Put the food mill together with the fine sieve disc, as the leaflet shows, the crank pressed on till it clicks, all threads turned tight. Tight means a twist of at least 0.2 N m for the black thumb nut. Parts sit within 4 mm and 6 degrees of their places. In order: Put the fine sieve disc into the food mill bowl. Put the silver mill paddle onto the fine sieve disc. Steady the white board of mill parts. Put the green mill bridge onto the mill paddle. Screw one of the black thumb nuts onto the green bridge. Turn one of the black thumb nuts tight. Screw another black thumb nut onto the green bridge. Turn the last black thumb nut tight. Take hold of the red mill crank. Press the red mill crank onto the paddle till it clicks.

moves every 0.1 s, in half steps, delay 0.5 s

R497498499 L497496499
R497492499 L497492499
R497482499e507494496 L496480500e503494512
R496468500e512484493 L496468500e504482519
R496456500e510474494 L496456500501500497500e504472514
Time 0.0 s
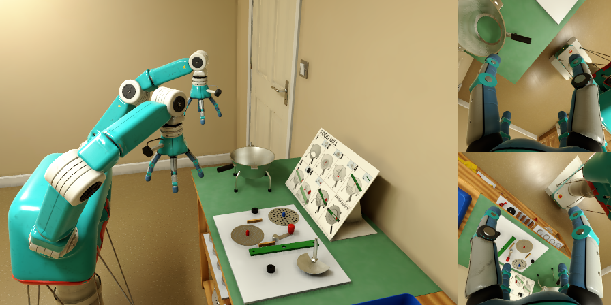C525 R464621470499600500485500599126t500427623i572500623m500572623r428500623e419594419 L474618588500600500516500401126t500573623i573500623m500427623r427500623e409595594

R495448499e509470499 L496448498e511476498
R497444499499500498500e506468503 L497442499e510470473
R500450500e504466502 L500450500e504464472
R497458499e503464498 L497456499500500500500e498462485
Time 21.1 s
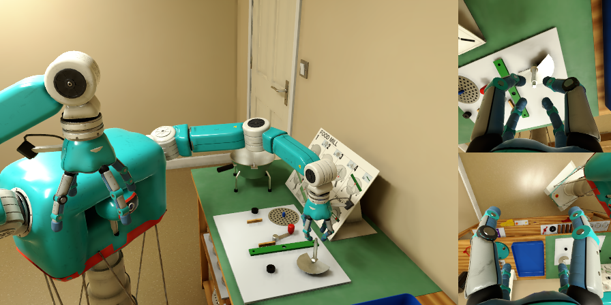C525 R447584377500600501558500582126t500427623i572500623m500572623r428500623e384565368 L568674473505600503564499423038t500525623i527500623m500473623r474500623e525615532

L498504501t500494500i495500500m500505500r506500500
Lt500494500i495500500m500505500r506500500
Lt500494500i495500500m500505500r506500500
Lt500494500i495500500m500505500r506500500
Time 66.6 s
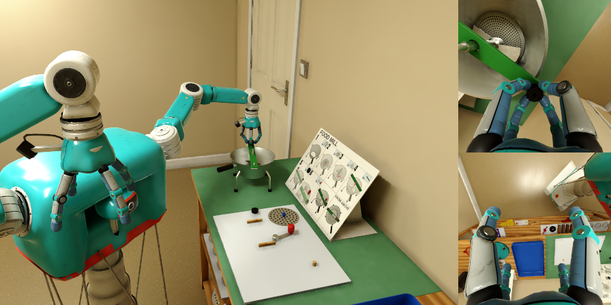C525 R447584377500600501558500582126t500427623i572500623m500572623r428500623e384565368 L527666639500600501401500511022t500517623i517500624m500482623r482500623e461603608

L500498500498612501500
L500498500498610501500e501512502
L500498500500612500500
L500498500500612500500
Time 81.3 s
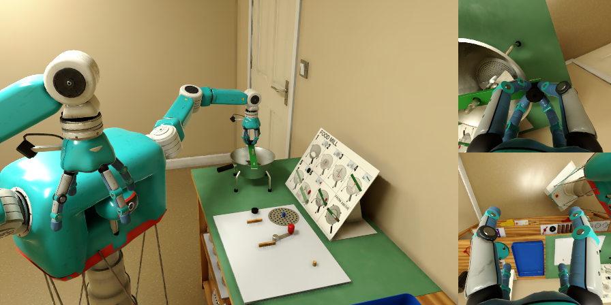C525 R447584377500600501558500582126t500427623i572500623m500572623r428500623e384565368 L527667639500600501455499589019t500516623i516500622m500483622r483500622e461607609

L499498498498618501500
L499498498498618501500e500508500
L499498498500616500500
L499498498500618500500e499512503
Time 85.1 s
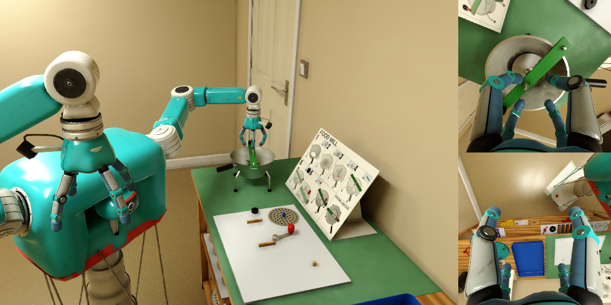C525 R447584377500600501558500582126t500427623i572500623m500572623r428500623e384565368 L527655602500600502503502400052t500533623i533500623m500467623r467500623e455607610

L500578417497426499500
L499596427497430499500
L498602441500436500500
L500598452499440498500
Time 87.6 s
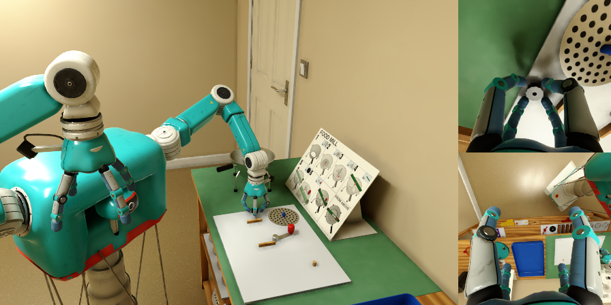C525 R447584377500600501558500582126t500427623i572500623m500572623r428500623e384565368 L527701548500600499600500493032t500523623i526500623m500477623r476500623e492603595

Li496500500m500500499r500500499
Lt500501499i496500500
L500496500t500495498i496500498m500506498r506500497
L500484500t500489496i488500494m500514494r516500494
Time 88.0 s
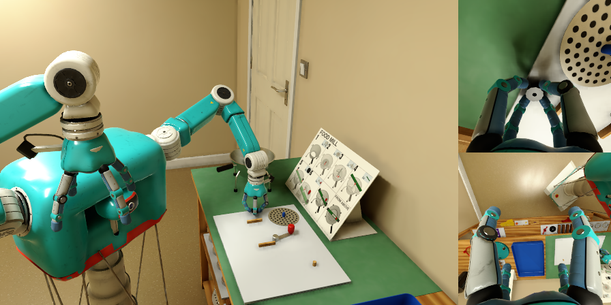C525 R447584377500600501558500582126t500427623i572500623m500572623r428500623e384565368 L527701548500600500600500493024t500518624i522500623m500481624r481500623e492603595

L498466501500496500500t500486494i484500491m500518491r520500491
L498448504500484500500t500488494
L500436507500468500500
L500430512500446500500t500488494m500517491r518500490e460498523
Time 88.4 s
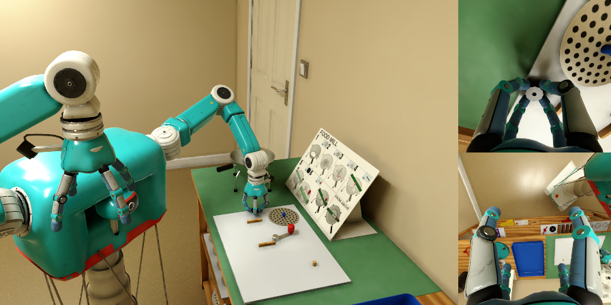C525 R447584377500600501558500582126t500427623i572500623m500572623r428500623e384565368 L527701548500600500600500493025t500519623i519500623m500481623r481500623e492603595

L499430519500428500500i484500492m500518491r519500490
L500434523500422500500
L500436528500422500500t500487493i482500491m500520490r521500489
L502432536500422500500t500485492i480500490m500522488r523500487
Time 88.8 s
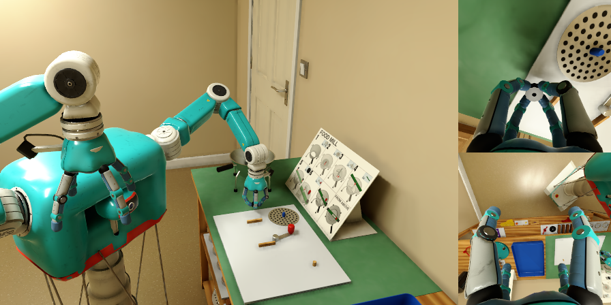C525 R447584377500600501558500582126t500427623i572500623m500572623r428500623e384565368 L527693549500600500600500502020t500516623i517500622m500483622r484500623e489602597

L502428543501420502500t500484491i479500488m500523487r524500485e461504516
L502424547501420502500e462506515
L502422547500422500500e466504513
L502434543500422500500e473500509
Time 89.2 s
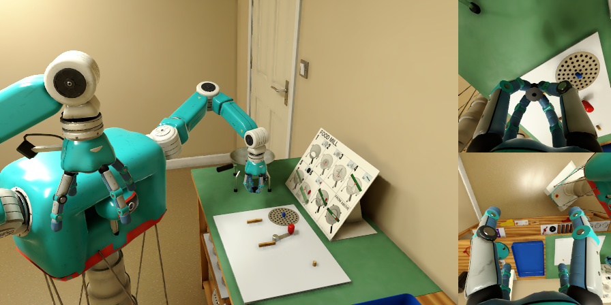C525 R447584377500600501558500582126t500427623i572500623m500572623r428500623e384565368 L527678553501600500585499553020t500516623i517500622m500483622r484500623e479601602

L502452538500422500500e481498504
L501466541500422500500e483498503
L502476547500420500500e481496504
L502488563500420500500e477496504
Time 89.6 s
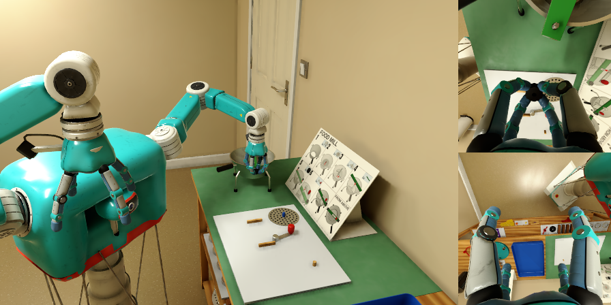C525 R447584377500600501557500582126t500427623i572500623m500572623r428500623e384565368 L528662563501600501539499592019t500516623i517500622m500483622r484500623e470602605

L503500572501426502500e474494503
L502518555503446501500e483498503
L500528528502470499500
L502524511500486500500
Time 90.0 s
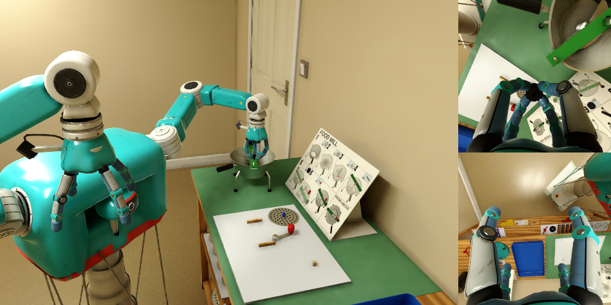C525 R447584377500600501557500582126t500427623i572500623m500572623r428500623e384565368 L528652572501600501480500598019t500516623i517500622m500483622r484500623e465602607

L499514503500496500500i480500489m501523487
L500506500m501523487
Lm501523487
Lm501523487r524499485
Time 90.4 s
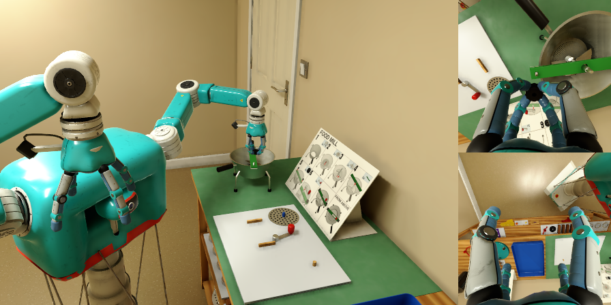C525 R447584377500600501558500582126t500427623i572500623m500572623r428500623e384565368 L529654584500600501437499578019t500516623i517500622m500483622r484500623e460601608

Lm502523487
Lm502523487
Lm502523487
Li480499489m502523487
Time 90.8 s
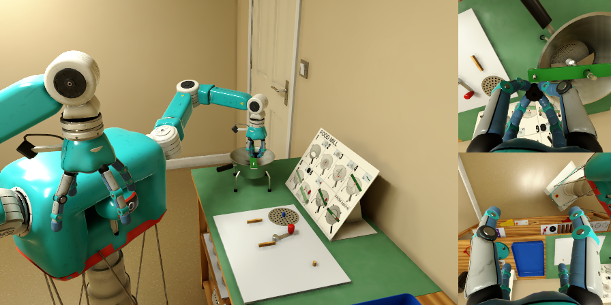C525 R447584377500600501558500582126t500427623i572500623m500572623r428500623e384565368 L529658585500600501434499575019t500516623i517500622m500483622r484500623e460601608

Li480499489m502523487
L497498499i480499489m502523487r525499485
L489506502500496500500i480499489m502523487r525499485
L483516503499494498500i480499489m502523486
L488520503497494499500i480499489m502523486
L494518501i480499489m502523486r525499484
L500514500m502523487
L503508501i480499490m502523487
L503504501i480499490m502523487
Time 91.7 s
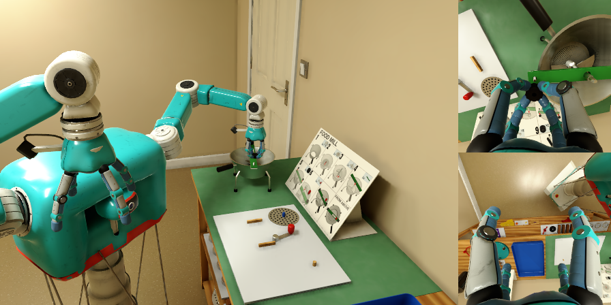C525 R447584377500600501558500582126t500427623i572500623m500572623r428500623e384565368 L528659585500600501433499574019t500516623i517500622m500483622r484500623e459601608

L502504499i480499490m503523487
L500504500i480499489m503523487r525499485
L498502501i480499489m503523487r525499485
L498500501i480499489m503523487
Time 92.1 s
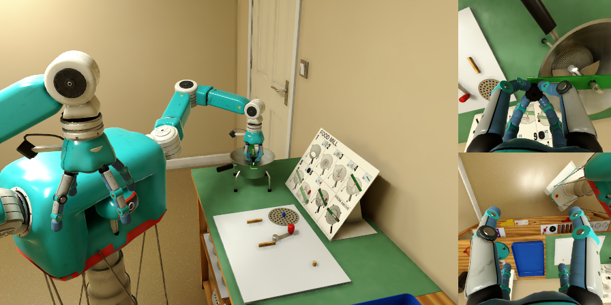C525 R447584377500600501558500582126t500427623i572500623m500572623r428500623e384565368 L527663585500600500432500573019t500516623i517500622m500483622r484500623e458601608

Lt501484491i480499489m503523487r525499484
Lt501484491i480499489m503523487r525499484
Lt501484491i480499489m503523487r525499484
Lt501484491i480499489m503523487r525499484
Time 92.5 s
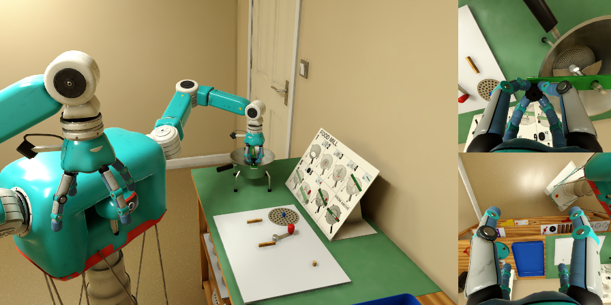C525 R447584377500600501558500582126t500427623i572500623m500572623r428500623e384565368 L527664585500600500432500573019t500516623i517500622m500483622r484500623e459601608

L498502501t501484491i480499489m503523487r525499484
L498504501t501484491i480499489m503523487r525499484
L498504501t501484491i480499489m503523487r525499484
L498504501500506500500t501484491i480499489m503523487r525499484
L498502501500546500500t501484491i480499489m504523486r525499484e501508502
L500500500500590500500t501484491i480499489m504523486r525499484
L500500500500610500500t501484491i481499489m504523486r525499484e499510503
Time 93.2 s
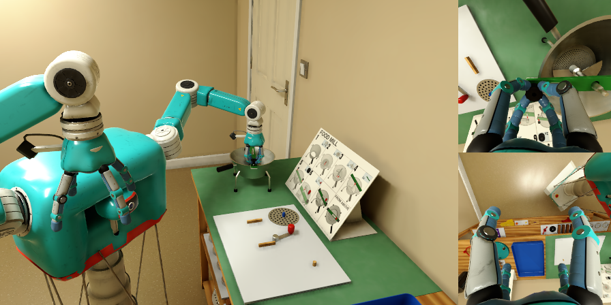C525 R447584377500600501558500582126t500427623i572500623m500572623r428500623e384565368 L527665585500600500432500573019t500516623i517500622m500483622r484500623e459601608

L500500500500614500500t501484491i480499489m504523486r525499484
L500500500500614500500t501484491i480499490m504523487r525499484e498510504
L500500500500612500500t501484491i481499490m504523487r525499484
L500500500500614500500t501484491i480499489m504523486r525499484e499510503
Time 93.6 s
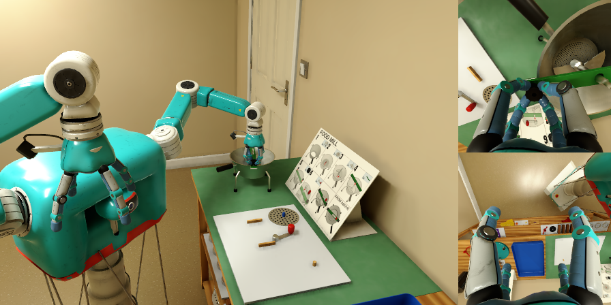C525 R447584377500600501558500582126t500427623i572500623m500572623r428500623e384565368 L527666585500600500451500587019t500516622i517500622m500483622r484500623e459601608

L500500500500614500500t501484491i480499489m504523486r525499484
L500500500500612500500t501484491i480499489m504523486r525499484e499510503
L500500500500612500500t501484491i480499489m504523486r525499484
L500500500500614500500t501484491i480499489m504523486r525499484e499510503
